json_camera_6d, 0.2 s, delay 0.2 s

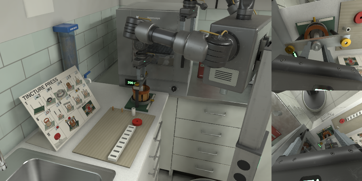R 270 -311 1176, 0 89 46, -60 37 -71, 110. L 34 -85 1380, 0 89 46, -63 36 -69, 37. Base. Camera 1650, 0 -89 -46
{"right": {"position": [0.270, -0.311, 1.176], "rotation": [0.802, 0.273, -0.531, -0.598, 0.368, -0.712], "gripper": 0.110}, "left": {"position": [0.034, -0.085, 1.380], "rotation": [0.777, 0.291, -0.558, -0.629, 0.356, -0.691], "gripper": 0.037}, "base": [0.000, 0.000, 0.000]}

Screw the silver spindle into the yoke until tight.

{"right": {"position": [0.271, -0.311, 1.176], "rotation": [0.802, 0.273, -0.531, -0.598, 0.368, -0.712], "gripper": 0.110}, "left": {"position": [0.034, -0.085, 1.380], "rotation": [0.774, 0.294, -0.561, -0.633, 0.357, -0.687], "gripper": 0.020}, "base": [0.000, 0.000, 0.000]}
